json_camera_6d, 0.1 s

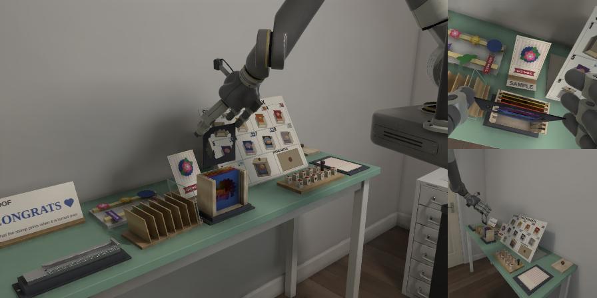R -16 -76 1140, -45 54 71, 63 -37 68, 104, tips 0 -69 176, 30 58 178, 0 58 178, -30 65 178. Camera 538, -1 -96 -29
{"arm": {"position": [-0.016, -0.076, 1.140], "rotation": [-0.634, -0.753, 0.177, 0.632, -0.373, 0.679], "gripper": 0.104, "thumb": [0.000, -0.069, 0.176], "index": [0.030, 0.058, 0.178], "middle": [0.000, 0.058, 0.178], "ring": [-0.030, 0.065, 0.178]}}

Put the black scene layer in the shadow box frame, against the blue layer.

{"arm": {"position": [0.000, -0.061, 1.159], "rotation": [-0.629, -0.754, 0.190, 0.649, -0.375, 0.662], "gripper": 0.089, "thumb": [0.000, -0.064, 0.176], "index": [0.030, 0.058, 0.178], "middle": [0.000, 0.059, 0.178], "ring": [-0.030, 0.059, 0.178]}}
